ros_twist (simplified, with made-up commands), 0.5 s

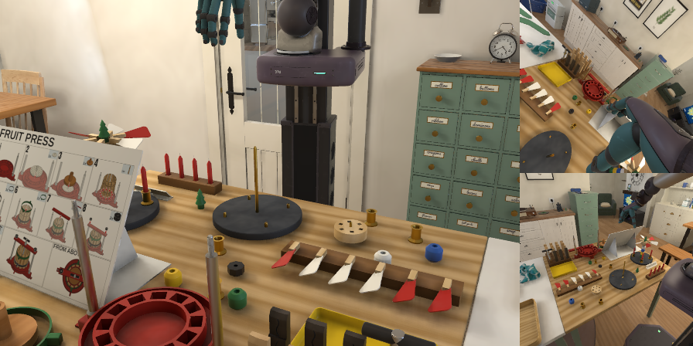R 500 -32 442, 0 0 -100, 100 0 0, 96, tips 15 -12 123, 21 106 124, 4 106 125, -13 107 122, -28 104 102. Base. Camera 1457 356 537, -88 -31 -36, -32 95 -3

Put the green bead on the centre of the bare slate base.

twist: {linear: {x: 0.001, y: 0.005, z: 0.000}, angular: {x: -0.01, y: 0.00, z: 0.00}}
gripper: {position: 0.096}
thumb: {thumb_x: 0.000, thumb_y: 0.000, thumb_z: 0.000}
index: {index_x: 0.000, index_y: 0.000, index_z: 0.000}
middle: {middle_x: 0.000, middle_y: 0.000, middle_z: 0.000}
ring: {ring_x: 0.000, ring_y: 0.000, ring_z: 0.000}
little: {little_x: 0.000, little_y: 0.000, little_z: 0.000}
cmd_vel: {linear: {x: 0.021, y: 0.260}, angular: {z: -0.002}}
